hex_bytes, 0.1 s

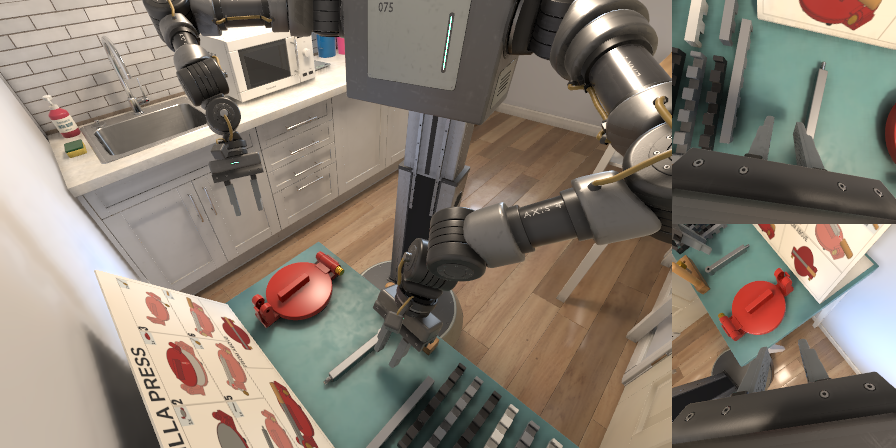R -236 444 565, 15 87 -47, -95 0 -30, 40. L 61 580 272, -33 91 -26, -62 0 78, 28. Base. Camera 627, -4 67 74, 100 7 0

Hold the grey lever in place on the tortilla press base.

800800800800800800A21800814808800800800BDE800800800
